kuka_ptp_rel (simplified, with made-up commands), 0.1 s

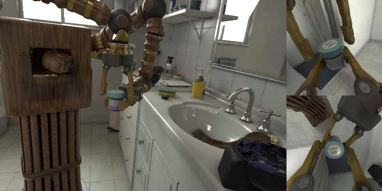R joints 124 -15 65 72 133 73 116, 411 140 127, 1 0 -100, 69 73 1, 76. L joints 130 18 -7 132 104 -77 -6, 412 136 90, 50 -85 -14, -86 -51 0, 42. Torso joints 331. Camera 922 -125 285, -78 56 -27, 56 82 9

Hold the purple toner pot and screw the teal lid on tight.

R: PTP_REL {A1 0.94, A2 0.57, A3 0.71, A4 -0.18, A5 0.51, A6 1.21, A7 -0.35}
L: GRIP(34.5)
